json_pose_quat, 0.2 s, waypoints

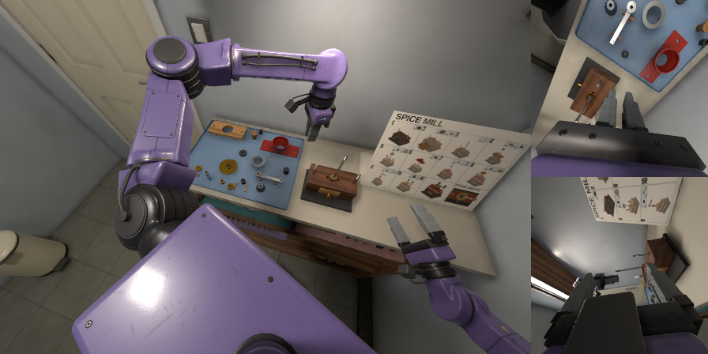R 490 -146 179, 67 74 0, 0 0 -100, 94. L 534 207 232, 0 0 -100, 69 73 0, 15. Base. Head 40 58. Camera 103 45 662, 41 34 -85, 64 -77 0
{"right": {"position": [0.490, -0.146, 0.179], "rotation": [0.660, -0.660, 0.254, -0.252], "gripper": 0.094}, "left": {"position": [0.534, 0.207, 0.232], "rotation": [0.002, 0.371, 0.929, -0.002], "gripper": 0.015}, "base": [0.000, 0.000, 0.000], "head": [0.696, 1.011]}

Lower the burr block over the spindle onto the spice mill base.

{"right": {"position": [0.490, -0.147, 0.179]}, "left": {"position": [0.526, 0.280, 0.211], "rotation": [-0.002, 0.399, 0.917, 0.000], "gripper": 0.021}}
